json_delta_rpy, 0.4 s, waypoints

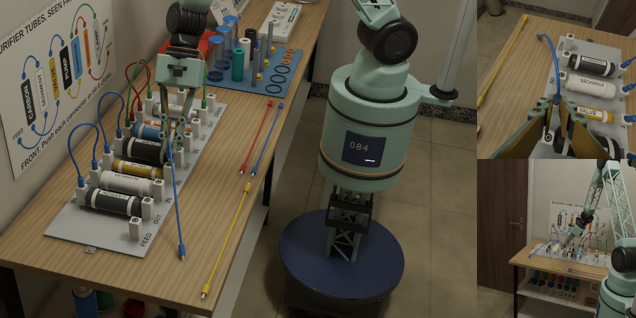R 493 -516 121, 49 4 -87, 10 -99 1, 13. Base. Camera 1765 -29 1075, -79 -18 -59, -26 96 5

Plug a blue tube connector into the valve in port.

{"arm": {"position": {"x": 1.1, "y": -1.0, "z": -10.1}, "rotation": {"roll": 0.1, "pitch": -0.4, "yaw": 0.0}, "grip": 0.00}}
